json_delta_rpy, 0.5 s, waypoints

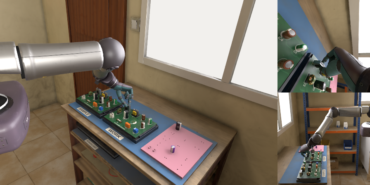R 600 286 879, 15 -48 -87, 95 31 -1, 2, tips 15 34 124, 16 58 125, 7 44 66, -10 42 59, -21 40 54. Camera 215 -527 1407, 43 78 -45, 89 -46 6

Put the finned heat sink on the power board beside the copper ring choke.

{"arm": {"position": {"x": -1.2, "y": 0.6, "z": -3.2}, "grip": 0.00, "thumb": {"thumb_x": -0.5, "thumb_y": 2.7, "thumb_z": -0.6}, "index": {"index_x": 0.0, "index_y": -2.8, "index_z": -0.5}, "middle": {"middle_x": -0.1, "middle_y": -0.4, "middle_z": -0.4}, "ring": {"ring_x": -0.1, "ring_y": 0.1, "ring_z": 0.0}, "little": {"little_x": 0.4, "little_y": 0.0, "little_z": 0.1}}}
